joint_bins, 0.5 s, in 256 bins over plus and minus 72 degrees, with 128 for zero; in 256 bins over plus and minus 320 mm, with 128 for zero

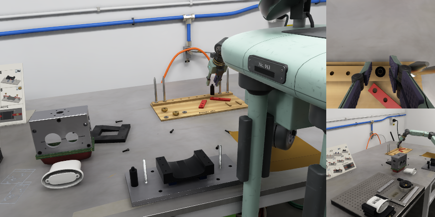R joints 54 108 -86 83 -92 67 34, 920 -101 92, 57 0 -82, -1 -100 0, 34. Torso joints 614. Base. Camera -477 496 516, 91 -21 -35, -25 -97 -6

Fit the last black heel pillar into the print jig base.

129 125 125 131 125 125 131 73 128 128 128 128
